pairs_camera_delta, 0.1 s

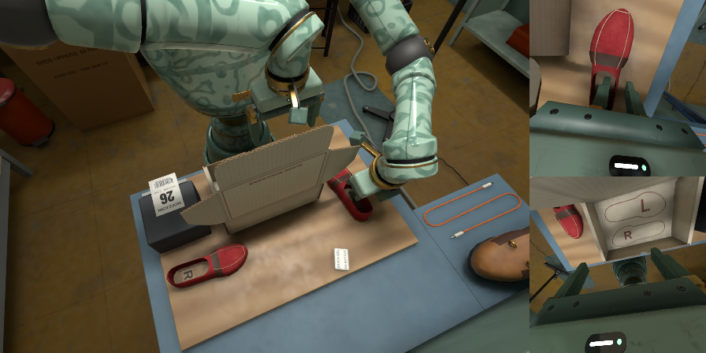R 38 -94 562, 2 49 87, -93 34 -16, 110. L 222 33 652, -6 32 95, 92 -36 18, 26. Base. Camera 635, -2 -49 -87

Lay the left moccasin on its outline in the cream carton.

R: position x=+0 y=+0 z=+1 grip=-40 | L: position x=+0 y=+1 z=+0 grip=-26 | base forward=+0 left=+0 turn_left=+0.0
